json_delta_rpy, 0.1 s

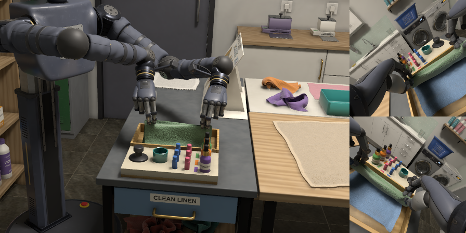R 523 -6 99, 14 -3 -99, 61 -79 11, 2, tips 11 41 122, 24 55 124, 7 59 125, -10 42 56, -22 41 51. L 679 90 98, 3 -23 -97, -45 86 -22, 1, tips 21 -42 122, 24 -61 125, 6 -57 124, -10 -42 56, -22 -42 51. Base. Camera 1440 -1078 689, -56 74 -38, 78 62 4

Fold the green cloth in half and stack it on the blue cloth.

{"right": {"position": {"x": -2.4, "y": 3.7, "z": -2.9}, "grip": 0.00}, "left": {"position": {"x": -2.4, "y": 3.9, "z": -3.2}, "grip": 0.00}}
